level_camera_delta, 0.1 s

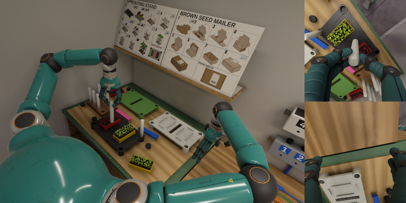R 306 646 567, -1 100 0, -80 -1 -60, 126, tips 0 -75 146, 12 74 147, -12 74 147. L -157 524 726, -1 100 0, -100 -1 -4, 9, tips 0 14 145, 12 -13 146, -12 -12 147. Base. Camera 768, 5 57 82, 100 -8 0

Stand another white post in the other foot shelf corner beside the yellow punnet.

R500500500 L524498452500500500491t500484493i500511496m500515494 B500500500
